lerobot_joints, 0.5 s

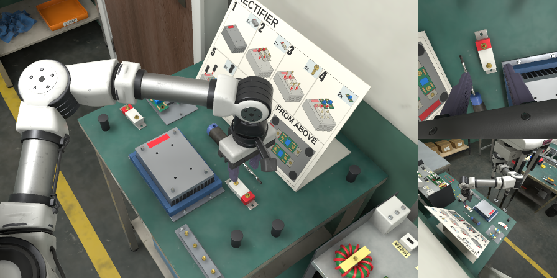R joints -74 107 87 104 72 89 45, 694 162 104, -1 0 -100, -97 -24 1, 46. Torso joints 598. Base. Camera 429 -288 906, 23 55 -80, 93 -38 0
{"j1.pos": -73.5, "j2.pos": 107.2, "j3.pos": 87.1, "j4.pos": 104.3, "j5.pos": 72.1, "j6.pos": 89.1, "j7.pos": 45.3, "grip.pos": 42, "t1.pos": 598.4, "forward.pos": 0.0, "left.pos": 0.0, "turn_left.pos": 0.0}

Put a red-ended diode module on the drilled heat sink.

{"j1.pos": -73.6, "j2.pos": 104.4, "j3.pos": 90.9, "j4.pos": 106.3, "j5.pos": 76.3, "j6.pos": 85.4, "j7.pos": 43.8, "grip.pos": 42, "t1.pos": 598.5, "forward.pos": -0.1, "left.pos": -0.1, "turn_left.pos": 0.0}
